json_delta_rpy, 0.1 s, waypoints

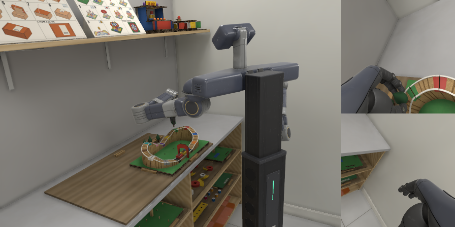R 299 -522 172, 0 0 -100, 83 -56 0, 96, tips 15 -12 123, 21 106 124, 4 106 125, -13 107 122, -28 104 102. L 583 72 168, 1 -2 -100, -94 34 -1, 18, tips 15 -30 124, 24 -64 126, 6 -63 125, -10 -43 56, -22 -42 51. Base. Camera -918 854 725, 85 -44 -28, -47 -88 -8

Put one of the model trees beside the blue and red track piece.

{"right": {"position": {"x": 0.2, "y": 0.4, "z": 0.1}, "rotation": {"roll": 0.1, "pitch": 0.0, "yaw": 0.5}}, "left": {"position": {"x": -44.7, "y": -12.6, "z": -22.5}, "rotation": {"roll": -0.2, "pitch": 0.5, "yaw": -0.9}, "grip": 0.04, "thumb": {"thumb_x": 1.0, "thumb_y": -12.8, "thumb_z": -3.1}, "index": {"index_x": -1.1, "index_y": 6.8, "index_z": -1.8}, "middle": {"middle_x": -0.2, "middle_y": 6.2, "middle_z": -2.2}, "ring": {"ring_x": -0.1, "ring_y": -0.3, "ring_z": -0.1}, "little": {"little_x": 0.4, "little_y": 0.0, "little_z": 0.1}}, "base": {"forward": -0.1, "left": 0.2, "turn_left": 0.0}}
